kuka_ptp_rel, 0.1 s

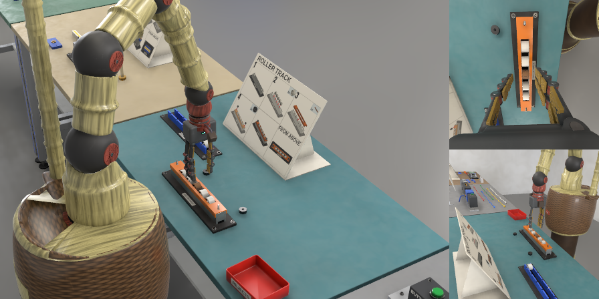R joints -34 14 43 100 1 23 -64, 416 265 124, 0 1 -100, -99 -12 0, 54. Torso joints 382. Camera -253 -1412 1372, 34 77 -55, 91 -41 0

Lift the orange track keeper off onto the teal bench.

PTP_REL {A1 0.10, A2 0.35, A3 0.25, A4 -0.08, A5 0.25, A6 -0.50, A7 -0.20}
